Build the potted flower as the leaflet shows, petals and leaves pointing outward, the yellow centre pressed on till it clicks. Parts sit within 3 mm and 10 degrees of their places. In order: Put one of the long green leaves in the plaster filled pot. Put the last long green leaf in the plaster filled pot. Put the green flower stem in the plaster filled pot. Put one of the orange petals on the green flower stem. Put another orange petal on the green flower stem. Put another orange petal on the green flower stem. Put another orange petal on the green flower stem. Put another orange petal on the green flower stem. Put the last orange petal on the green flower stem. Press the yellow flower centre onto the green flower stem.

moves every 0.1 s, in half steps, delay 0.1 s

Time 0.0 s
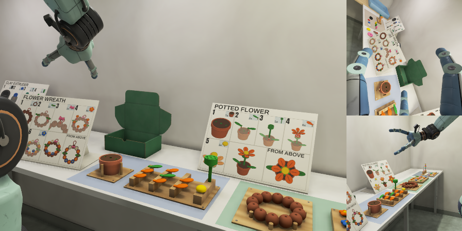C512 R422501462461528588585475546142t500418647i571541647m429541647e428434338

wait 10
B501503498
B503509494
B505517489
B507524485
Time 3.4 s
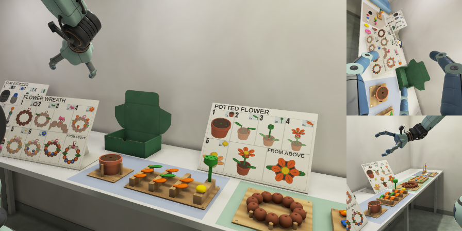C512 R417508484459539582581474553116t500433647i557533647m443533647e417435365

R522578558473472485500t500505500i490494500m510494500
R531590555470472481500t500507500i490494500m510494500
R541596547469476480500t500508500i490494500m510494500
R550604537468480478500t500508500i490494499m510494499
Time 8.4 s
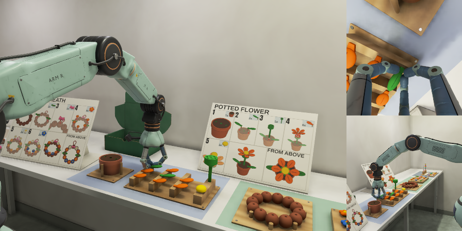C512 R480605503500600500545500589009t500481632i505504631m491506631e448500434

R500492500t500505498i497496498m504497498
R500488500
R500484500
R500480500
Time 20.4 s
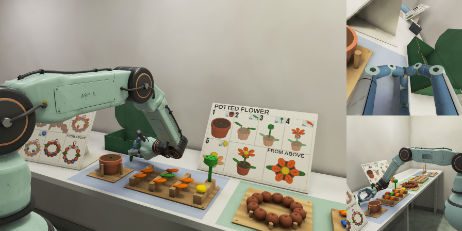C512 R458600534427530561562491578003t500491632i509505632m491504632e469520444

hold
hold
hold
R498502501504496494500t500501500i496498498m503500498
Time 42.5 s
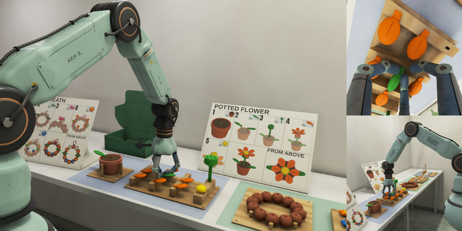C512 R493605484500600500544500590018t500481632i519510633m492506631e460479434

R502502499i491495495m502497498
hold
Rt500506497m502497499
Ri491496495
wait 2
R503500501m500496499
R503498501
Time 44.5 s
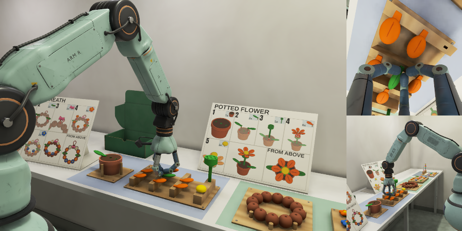C512 R493603484500600500544500590005t500486631i511506630m495503629e459478434

R500496500t500503499i497498499m503499499
Rt500499500i501501500m498502500
Rt500493502i507504502m489506503
Rt500489502i511507503m484509503
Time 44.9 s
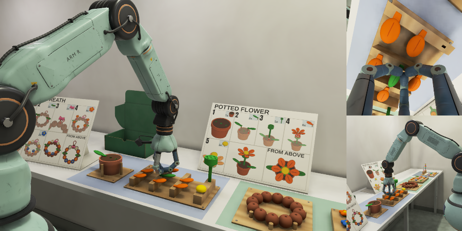C512 R493602484500600500544500590007t500486631i511506630m494504629e459477433

Rt500490502m486508503
hold
hold
hold
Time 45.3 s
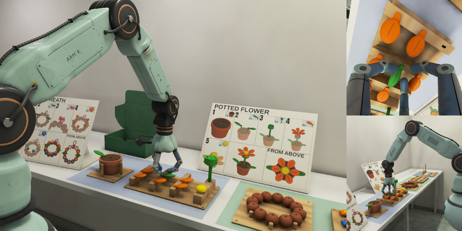C512 R493603484500600500544500590031t500476633i520512632m480511632e459477433

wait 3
R500494500t500493500i507504500m493504500
R502488499500502500500
R503484497500508500500
R506486493499514498500
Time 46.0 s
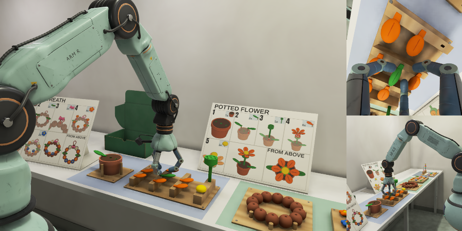C512 R493601484500600500545500589044t500470633i526515633m474515632e459476433

R512490491499524496500
R517496487498532494500
R518500485498534494500
R520500484499536496500
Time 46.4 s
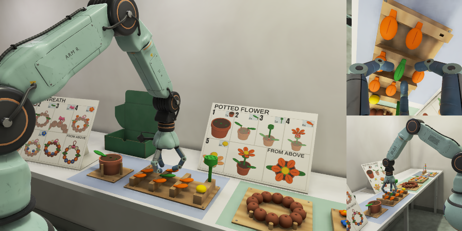C512 R496599481503600499562499578047t500469633i527516633m473516633e459475431

R518502485499534496500
R513504489499530496500
R508502493501524497500
R505500496501518497500
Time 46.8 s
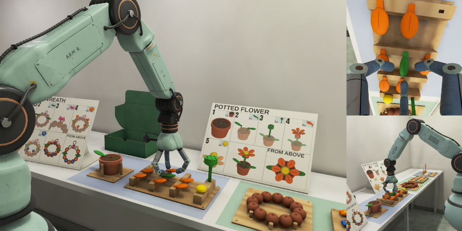C512 R499600478505600497579498561047t500469633i527516633m473516633e461475430

R502500499499510498500
hold
hold
hold
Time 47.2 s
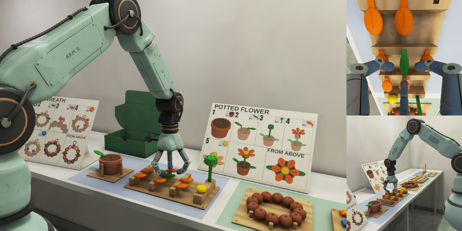C512 R500600478505600497583497555047t500469633i527516633m473516633e461475431

R500506500
R498512501501500502500
R498514501
R500514500
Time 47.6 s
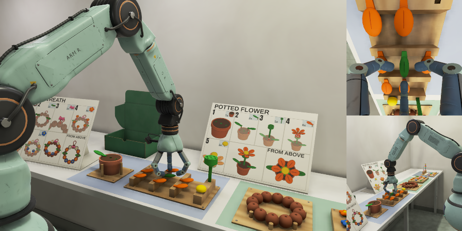C512 R499602478505600498583498555047t500469633i527516633m473516633e461476431

R500510500
R500506500t500504500i496497500m504498500
R500504500499500498500
R500502500499500496500i496497500m504498500
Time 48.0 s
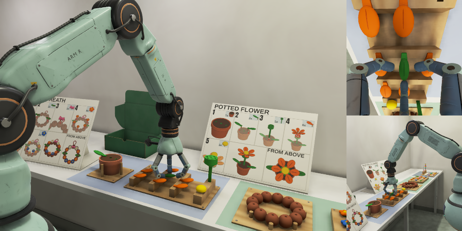C512 R500603478505600497583497555041t500471633i525514633m475514633e461477432

R500500500499500496500t500506500i496498500m504498500
R500500500498500494500i496498500m499500500
R500502500498500494500t500501499i498499499m503498499
R500502500498500494500t500501498i496498497m505497497
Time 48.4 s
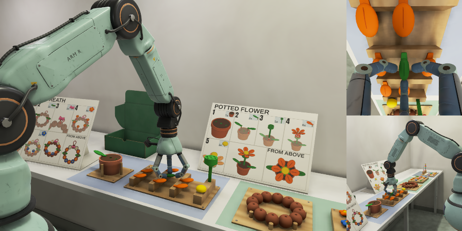C512 R500603478509600496583495556034t500476632i521512632m476514633e460477432

R500502500496500495500t500502498i495497496m508496496
R500502500496500495500t500501499i498499499m504498498
R498502501498500494500t500501499i498499499m505497497
Rm505497498
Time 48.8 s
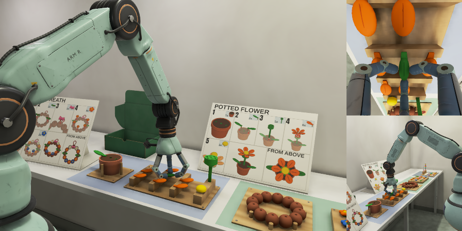C512 R500604478513599494583493556029t500477630i518510630m479512631e460477433

Rt500503499i496498499m507496497
Rt500503500
Rt500503500
hold
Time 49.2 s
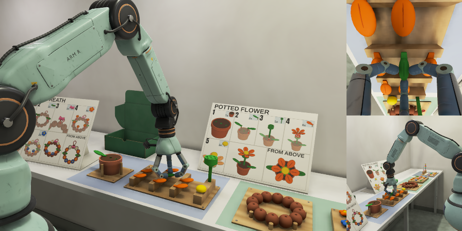C512 R500603478513599494583492556026t500480630i516509630m479512631e459477433

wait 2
R498500501501500502500
R500498500502500506500
R500494500m507496498
R498492501m506497498
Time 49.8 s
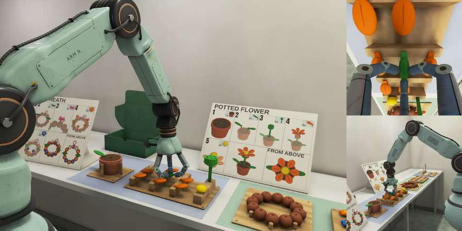C512 R500603478511599495583494556025t500480631i516510630m481511631e460477433

R496488501t500502499
R496486501i497497498
Rt500504499i496497498m506496497
Rm507495497
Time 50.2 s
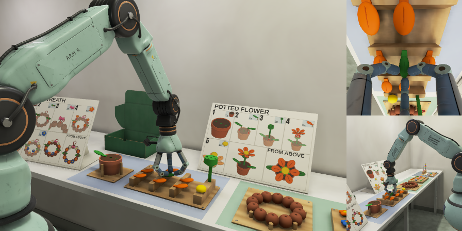C512 R500601478511599495583494556021t500482630i513508629m482512632e460476432

Ri497499500m507494496
Rt500502500i498499500m507494496
R499498503t500502500i498499500m507494495
Rt500502500m508494495
hold
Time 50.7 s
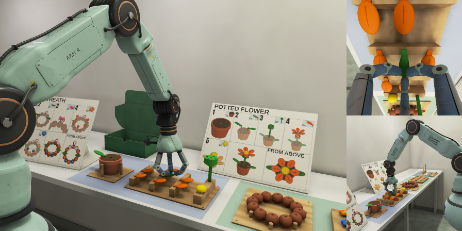C512 R500601478511599495583494556015t500485630i510506628m483511632e460476432

hold
hold
R496498501
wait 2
R496494501m507495495
R496488501t500499500i502501501m505496496
R495486504498500494500t500496502i505503503m502498498
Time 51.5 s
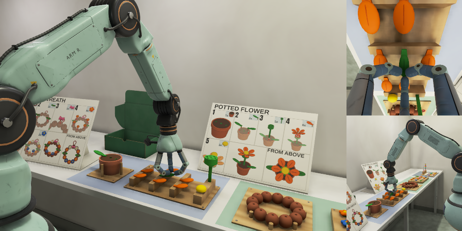C512 R500601478510599495583494556014t500486630i510506628m483511634e460475432

R491486505494500489500t500496503i505503504m502498499
R487490505492500484500
R488496507490500478500i502501502
R486498507488500473500
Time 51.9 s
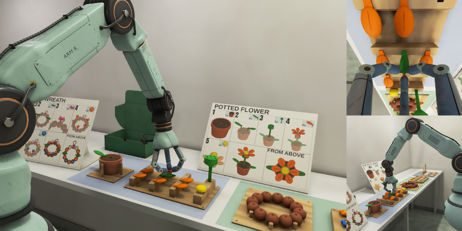C512 R498598479522597489582488556019t500482632i515509632m485509633e455475434

R484502508486500473500
R484504508486500473500
R486506507488498474500
R488508507492498478500
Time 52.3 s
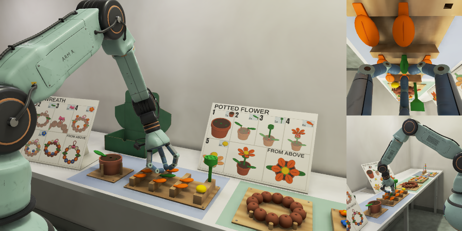C512 R495599480540589480578478558019t500482633i515509632m485509633e448478440

R489508506492500479500
R493508505493500486500
R494508502495500491500
hold
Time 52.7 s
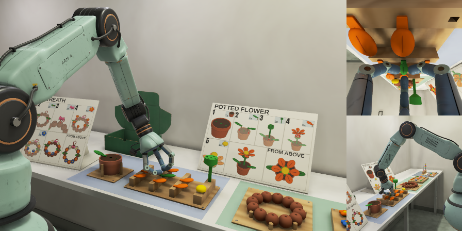C512 R494601481550583475576472559019t500482633i515509632m485509633e445482443

hold
hold
R499506498
R497512499
R497514499
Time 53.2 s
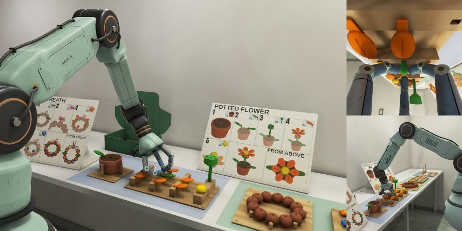C512 R493602481550583475576472559019t500482633i515509632m485509633e445483444

R500510500
hold
R500502500
Rt500505500i496498501m504497500
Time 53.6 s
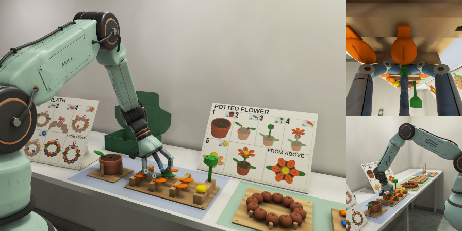C512 R493603481550583475575472559019t500482633i515509632m485509633e445484444

R500504500
Rt500505500i496497500m504497500
Rt500500499i496497500m505497500
Rt500500499i500499499
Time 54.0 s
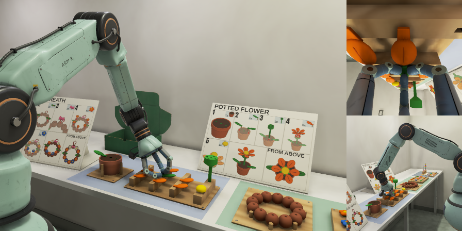C512 R493603481550583476575472559011t500486633i512508633m490506633e445484444

Rm505497499
Ri501499499m505497500
Ri498497499m502499499
Rt500503498i495496497m503498497
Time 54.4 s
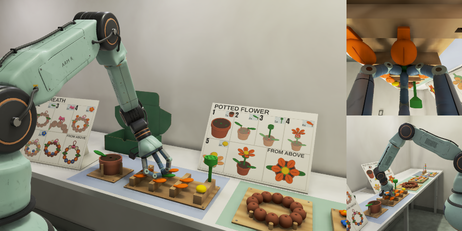C512 R493603481550583476575472559007t500485633i511508633m495503633e445484444

Rt500504498i494495497m503498496
hold
Rt500505497i494495496
hold
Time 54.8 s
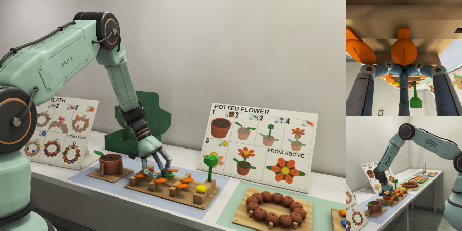C512 R493603481550583476575472559005t500485633i511508633m497501629e445484444

hold
R502500499
R502496499
R502492499
R502490499
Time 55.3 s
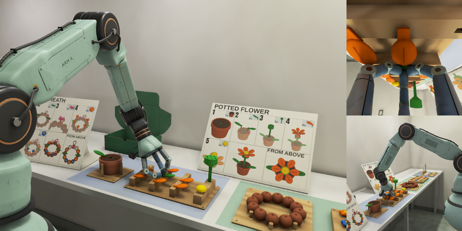C512 R493603481550583475575472559005t500485633i511508633m497501629e445483444

R502490499
R502490499
hold
hold
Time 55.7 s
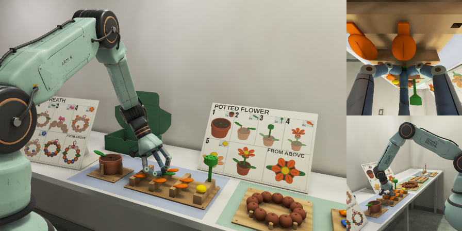C512 R493601481550583475575472559005t500485633i511508633m497501629e445482444

hold
R502498499
Rt500504498i496496497
Rt500501499i498499499
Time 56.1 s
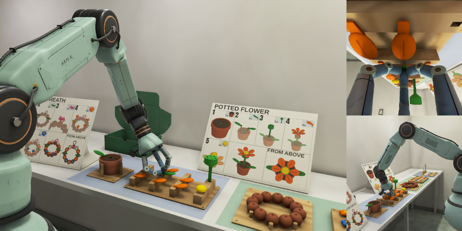C512 R493601481550583475575472559005t500485633i511508633m498501629e445482444

R500498500t500499500i501501500m499501500
Rt500497500i503502500m497502500
Rt500494500i505503500m495503500
Rt500497500i504501500m490506502
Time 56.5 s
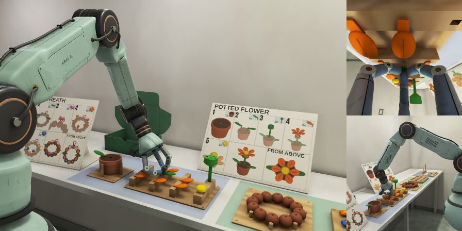C512 R493601481550583475575472559008t500483633i512509633m496502629e445482444

Rm490506503
Rt500501500
Rt500501500
Rm498501501
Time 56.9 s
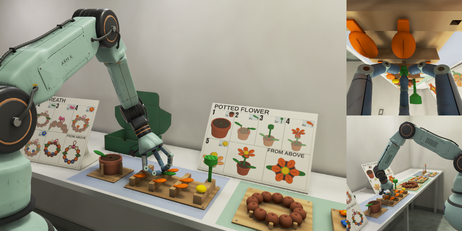C512 R493601481550583475575472559019t500481633i515510633m486508631e445482444

hold
Rm499501501
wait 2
R500494500i500499499
R500488500t500495500i505502499m495503500
R500484500500494504500t500491500i509504500m491505500
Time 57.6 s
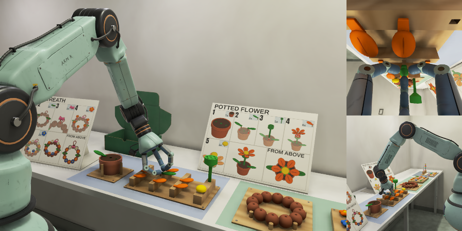C512 R493599481550583475575472559021t500481633i516509632m484509633e445481443

R500484500499490513500
R503486501500484522500i505503500
R503492503499478526500m498501500
R501496504499474530500
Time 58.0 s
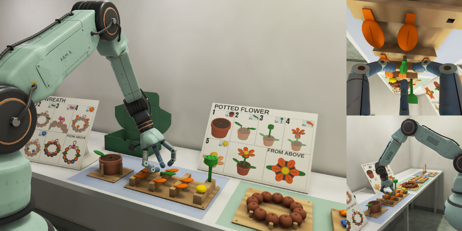C512 R493597482541589480570483569039t500473633i524513633m476514633e447477439

R501500502501472532500
R503500503503470531500
R503502503503470531500
R503504503505470530500
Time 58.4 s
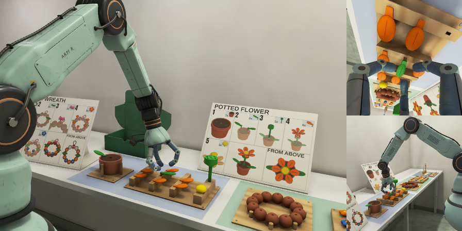C512 R493597482523597489556497583039t500473633i524514632m476514633e452474435

R503504503506470528500
R501506504507474523500
R501506502507480519500
R500504500505488513500
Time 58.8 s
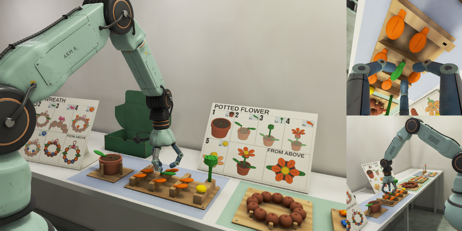C512 R493598483507600497539500592039t500473633i524514632m476514633e456475433

R500504500503494507500
R500502500
R500500500500498500500
hold
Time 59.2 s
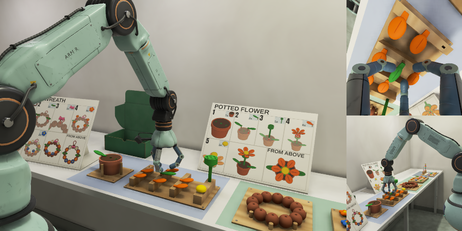C512 R493599483504600498536500593039t500473633i524514632m476514633e457475433

hold
R501510497501502497500
R501518497504502492500
R500518500
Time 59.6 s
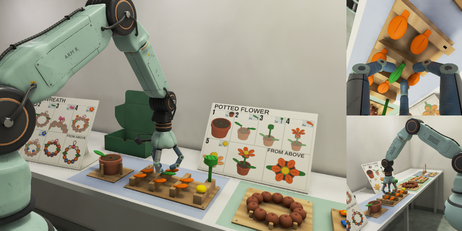C512 R494601483507600499536498593039t500473633i524514632m476514633e457475433

R500514500
R500512500
R500508500
R500504500
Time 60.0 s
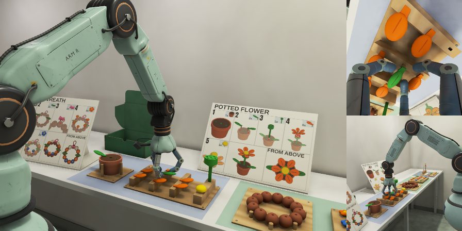C512 R494603483508600499536498593039t500473633i524514632m476514633e458477434

R500502500
Rt500506500i496498500m504497500
hold
Ri496498500m504498500
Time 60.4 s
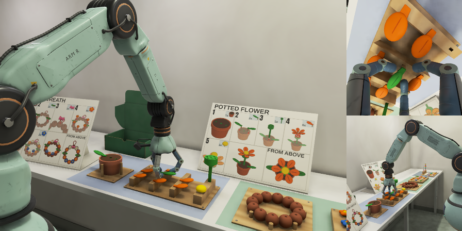C512 R494603483508600499536498593032t500477633i521512633m479512633e458477434

Rt500503500i496497500m505498500
Rt500502500i496497500m504498500
Rt500503500i496498500m504497500
Rt500503500i496498500m504497500
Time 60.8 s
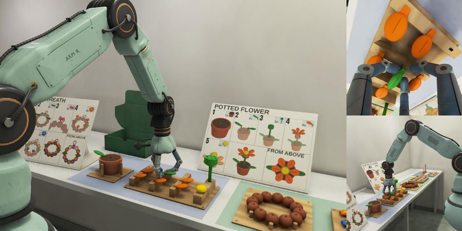C512 R494603483508600499536498593024t500480633i517510633m483510633e458477434

Rt500499500i496498500m504497500
Ri496498500m505497500
Ri496498500m505497499
Ri496497500m505497499
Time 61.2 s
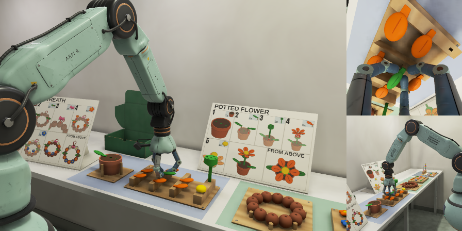C512 R494603483508600499536498593018t500479633i513507633m488508633e458477434

Ri496497500m505497499
Ri496497500m504497500
Ri495498500m504497500
Ri495498500m504497500
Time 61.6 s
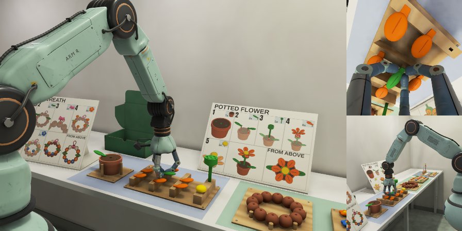C512 R494603483508600499536498593011t500478634i508505633m492505633e458477434

Rt500503499i499499499m501499499
Rt500506498i497498497m503498497
Rt500507496i495497494m505496494
Rt500507496i493496494m507495494
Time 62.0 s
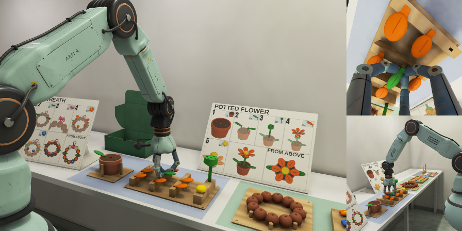C512 R494604483508600499536498593009t500480633i507504632m493505633e458477434

hold
Rt500507497
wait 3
Rt500507496
hold
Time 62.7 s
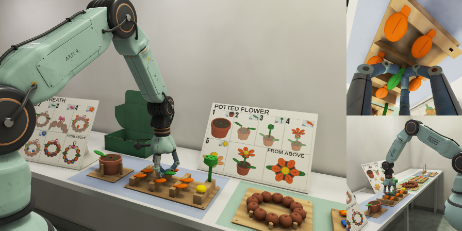C512 R494604483508600499536498593007t500480633i506504632m494505632e458477434

hold
hold
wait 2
R500498500499500496500
R500494500498500494500
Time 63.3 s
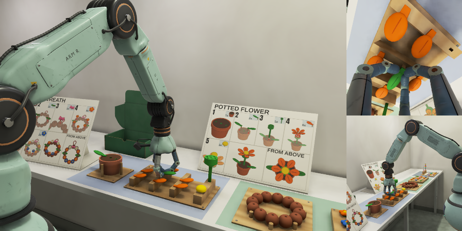C512 R494603483509600499536498593007t500480633i506504632m494505632e457477434

R500490500498500494500
R502490499
R502488499
R500486500
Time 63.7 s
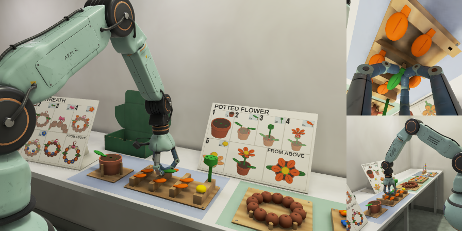C512 R494601483511599498536498593007t500480633i506504632m494505632e456475434

R500482500
R500480500
R500482500
R500486500
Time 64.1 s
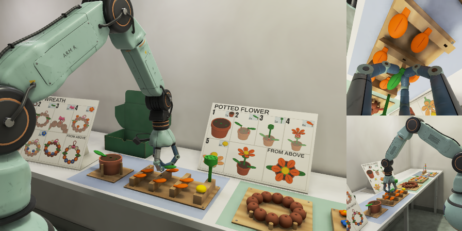C512 R494597483511599498536498593007t500480633i506504632m494505632e455473432

R500492500
hold
hold
R498488501
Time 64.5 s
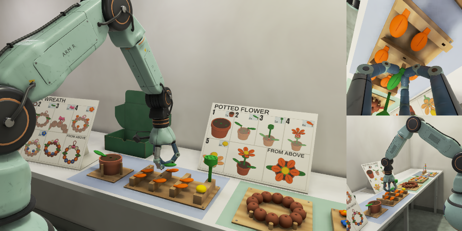C512 R494596483511599498536498593007t500480633i506504632m494505632e455472432

R493476503
R466470513507500497500
R438470523516502496500
R410474534521502499500
